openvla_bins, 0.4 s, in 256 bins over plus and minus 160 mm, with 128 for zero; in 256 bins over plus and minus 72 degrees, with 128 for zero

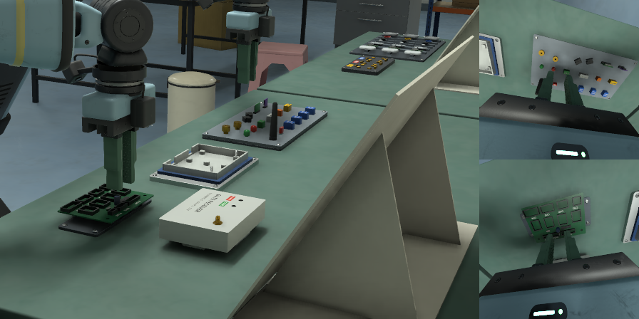R -160 24 1076, -3 95 30, 38 -26 89, 22. L 14 -158 1496, -4 95 30, 38 -26 89, 23. Base. Camera 412, 5 -95 -30

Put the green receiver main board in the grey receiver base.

124 140 131 128 128 128 50 128 128 128 128 128 128 52 128 128 128
